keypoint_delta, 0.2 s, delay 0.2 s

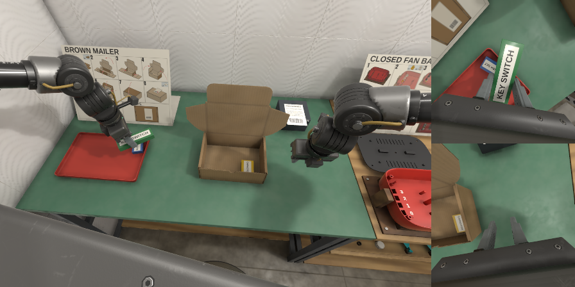R 272 571 351, 2 96 28, 100 0 -8, 31. L -298 594 447, 14 99 8, 49 0 -87, 39. Base. Head 14 54. Camera 694, 0 81 59, 100 0 0

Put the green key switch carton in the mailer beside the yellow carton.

R500500500 L616489463504500534472501493 B500500500 E500500
